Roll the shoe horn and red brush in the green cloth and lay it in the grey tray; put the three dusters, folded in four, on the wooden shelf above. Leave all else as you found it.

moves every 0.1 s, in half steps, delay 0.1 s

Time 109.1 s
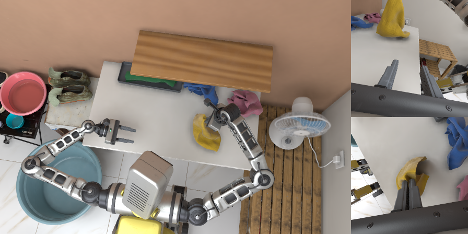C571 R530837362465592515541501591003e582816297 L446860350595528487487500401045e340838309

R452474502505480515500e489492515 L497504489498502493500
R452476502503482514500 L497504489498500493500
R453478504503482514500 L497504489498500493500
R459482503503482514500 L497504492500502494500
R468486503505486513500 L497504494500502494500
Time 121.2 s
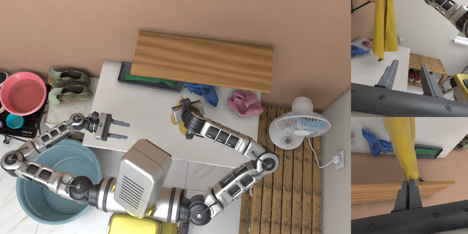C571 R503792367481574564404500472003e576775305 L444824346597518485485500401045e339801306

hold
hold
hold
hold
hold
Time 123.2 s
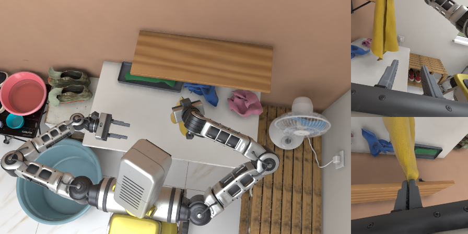C571 R503792367481574564404500471003e576775305 L444824346597518485485500401045e339801306

hold
hold
hold
hold
hold
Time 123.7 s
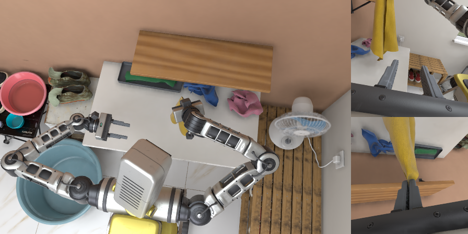C571 R503792367481574564404500471003e576775305 L444824346597518485485500401045e339801306

hold
R500498500 L501500501499500499500
R500496500 L504500501497498497500
R500494500 L507500501494496497500
R500490500 L509500502491494498500
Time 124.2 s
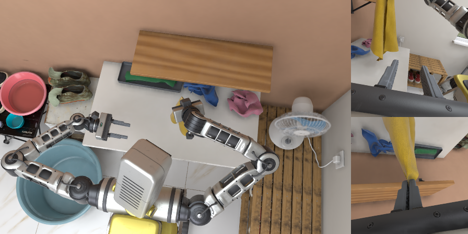C571 R503791367481574564404500471003e576775305 L445824346598516486486499401045e339801306

R500486500 L514500505486494495500
R500484500 L519500506484492494500
R499482499e496484496 L522502506483490492500
R499478499 L523500505481490491500
R500478500 L523500505480492490500
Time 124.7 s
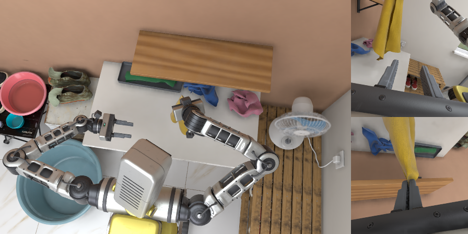C571 R503788367481574564404500471003e575773305 L449824347599510491492487401045e340802308

R500478500 L523500507480492490497
R500478500 L523500507480492490500
R500478500 L523500507478492488500
R500478500 L523500507478494488500
R500478500 L522500506478494488500
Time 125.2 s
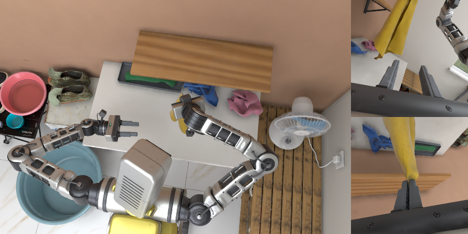C571 R503782367481574564404500471003e574770305 L455824349600499497497469405042e342805312

R500480500 L522500506480494490500
R500480500 L524500506478494488500
R500478500 L524500506480496487500
R500478500 L523500507480496487500
R500478500 L522500506480498487500
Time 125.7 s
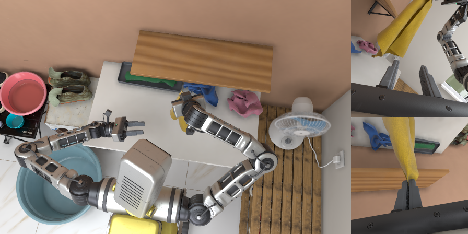C571 R503775367481574564404500471003e572767305 L462825351599487504496449414042e346812318

R500478500 L522500506480498487500
R500478500 L523500507481498485500
R499478499 L524502506479500484497
R500478500 L524500506479500484497
R500480500 L522500506480500487500
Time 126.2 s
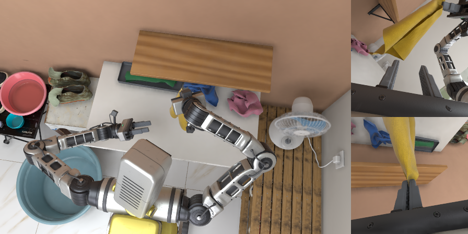C571 R503770367481574564404500471003e570765306 L468825352597476508490436424039e350819321

R500480500 L522500506481502485500
R500480500 L523500507479502484500
R500480500 L523500507479502484500
R500482500 L523500507481504485500e526522516
R500484500 L523500505481504485500e529522516
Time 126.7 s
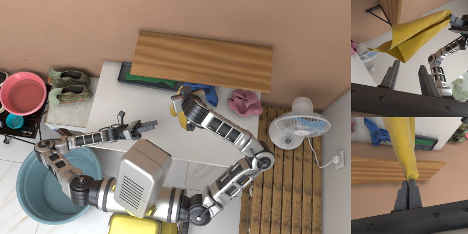C571 R503765367481574564404500471003e569763306 L474825354593464512479425437039e357828324

R500488500 L524500506481504483500
R500492500 L524500506481506483500
L523500507482506484500
R500498500 L522500506482508484500
L522502506482508484500
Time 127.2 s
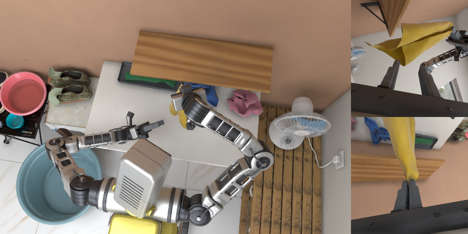C571 R503762367481574564404500471003e568761306 L480825356587453515464419453039e365835328

L524502506482508484500
L524500506484508482500
L523500507484510482500
L522500506484510482497
L522500506485510484500
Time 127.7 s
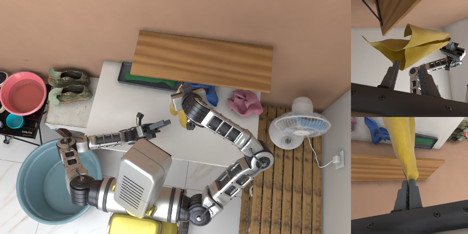C571 R503762367481574564404500471003e568761306 L487825358579441516447421471039e377842331

L520500505487510485500
L516500503490508488500
L513502504492506490500
L507502504494504495500
L504500501497502497500e507496507
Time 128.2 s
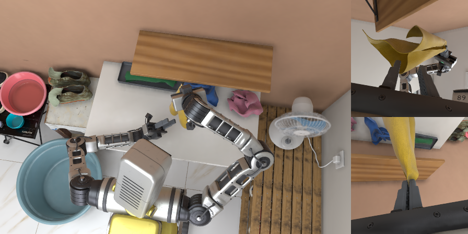C571 R503762367481574564404500471003e568761306 L491825359573434517436425483036e383845332

hold
L501500501500500500500
hold
hold
hold
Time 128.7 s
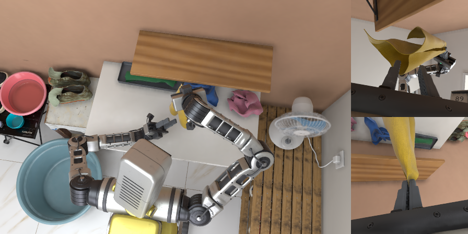C571 R503762367481574564404500471003e568761306 L492825359572433517435426484036e384844333

L503496500
L507494501
L514490502
L521488503
L526484504
L527482506
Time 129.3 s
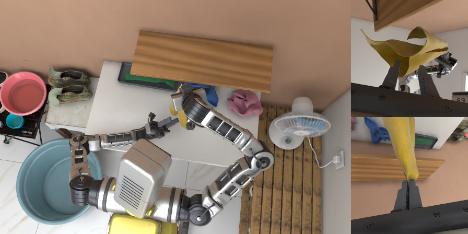C571 R503762367481574564404500471003e568761306 L496823360572433517435426484036e388845335

L524482506
L522482506
L520484505
L517484505
L514486502
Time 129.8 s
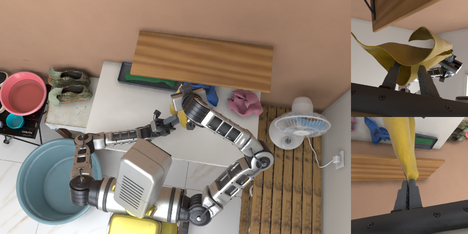C571 R503762367481574564404500471003e568761306 L501818361572433517435426484036e392845336

L511488502
L507492501
L504496501500500500496
L500498500
L497496500500500500496
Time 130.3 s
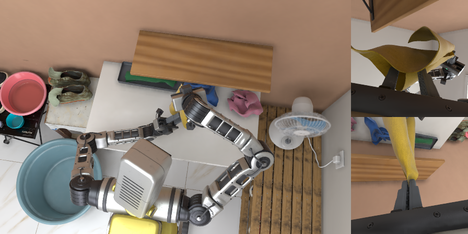C571 R503762367481574564404500471003e568761306 L504816362572433517435426484032e394844337

hold
L499496499500500500496
L499496499
L497496500500500500496
L497498500
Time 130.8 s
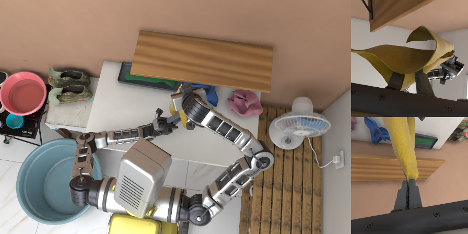C571 R503762367481574564404500471003e568761306 L504815361572433517435426484024e394844337

L497496500500500500496
L496496499
L496496499500500500496
L497496500
L499496499500500500497
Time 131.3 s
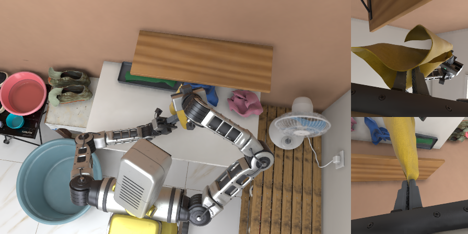C571 R503762367481574564404500471003e568761306 L503814361572433517435426484012e393844337

hold
L500500500500500500497
hold
hold
hold
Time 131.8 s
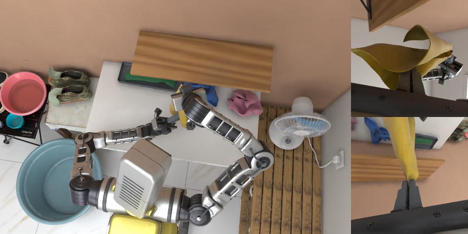C571 R503762367481574564404500471003e568761306 L502813361572433517435426484002e392844337

L500500500500500500497
hold
hold
L500500500500500500506
hold
R501500499500502500500 L497500500501500501500
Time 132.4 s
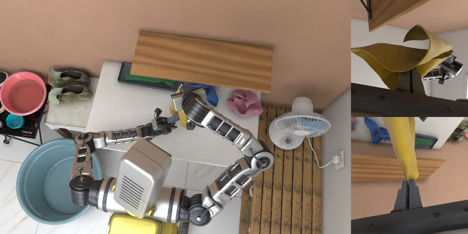C571 R503762367481574564404500471003e568761306 L502813361572433517435426484002e392844337

R501502499499506501500 L493500499504500504500
R503506497496510504500 L487504499508502510500
R503508494495512506500 L482506499510502512500e469470513
R505512491493516510500 L476506500516502515500
R507514490492522512500 L472508499521504516500
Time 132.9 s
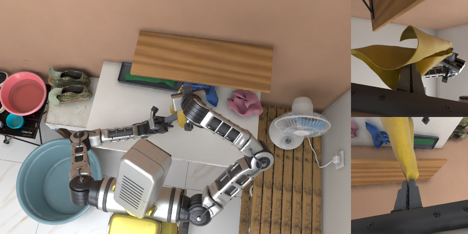C571 R504763366483575563402496479003e567761306 L499814361577438512440422480002e388840338

R508518488489524512500 L466508499523504516500
R507520490489526512500 L462506498525504514500
R507522490488528513500 L463506496526504513500
R506522487489528515500 L466506496527504511500
R506524487491528513500 L466504499526504513500
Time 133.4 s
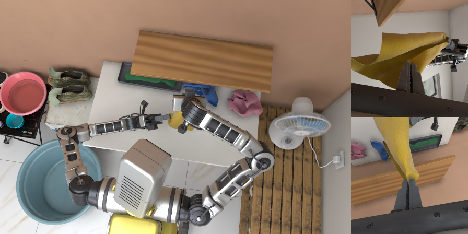C571 R506768363489580559401483504003e568761305 L490816360585448497450421464002e377829340

R506524487488528513500e504498493 L464502497525504517500
R505526488488526513500 L464502497525504520500
R504526490489526515500 L464502497527504521500
R504528490488528513500 L467502497528504520500
R502528489488528513500 L467500497526504519500
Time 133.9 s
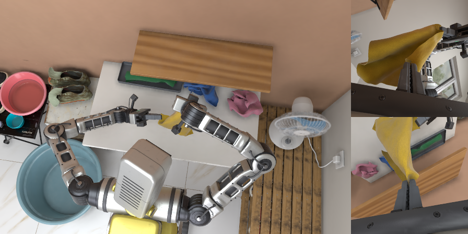C571 R507775360493584553409473530003e569762304 L480817360592466483462425447002e368817339

R501528487489526512500 L467498497525504517500e473448491
R502528489491526513500 L469498496526504519500
R502530489489528515500 L470498497526504519500
R499532489488528513500 L470498497526502519500
R498532490488528513500 L470498497526502519500
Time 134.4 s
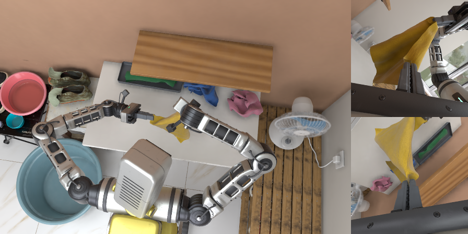C571 R508783357495589546424467555003e570763304 L472816359596487474472434430002e361805337

R498532490489526515500 L471496496526502519500
R499532489489526515500 L473494497526502519500
R499532489489528515500 L473496497526504519500
R497532489489528512500 L473494497526504519500
R495534490489528512500e504504498 L474494496525504520500
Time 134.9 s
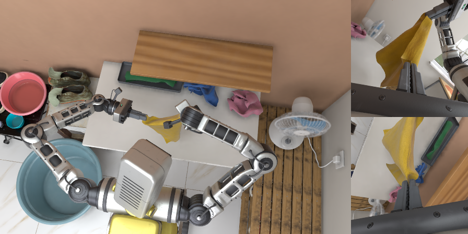C571 R507792354494592538445465576003e572766305 L464815358595510471481449416002e355796332

R495534490488526513500e504504498 L474494496524504519500
R495534490489526515500 L477494495524506519500
R492536490489528515500 L477492495526504519500
R492536490488528513500 L477492495526502519500
R491536489488528513500 L477490495526502519500
